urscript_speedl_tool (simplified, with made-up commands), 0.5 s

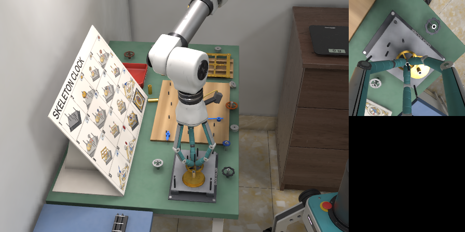R 35 890 865, 4 100 -6, 7 -6 -100, 3, tips 0 -8 199, 8 4 199, -6 4 199. Base. Camera 946, -1 65 76, 100 2 0

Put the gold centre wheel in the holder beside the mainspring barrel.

speedl(in_tool([0.001, 0.001, -0.017, 0.00, 0.00, 0.00]), a=5)
rq_move(242)
set_thumb([-0.002, -0.021, 0.005])
set_index([0.033, 0.016, 0.012])
set_middle([-0.025, 0.012, 0.009])
set_base([0.000, 0.000, 0.000])
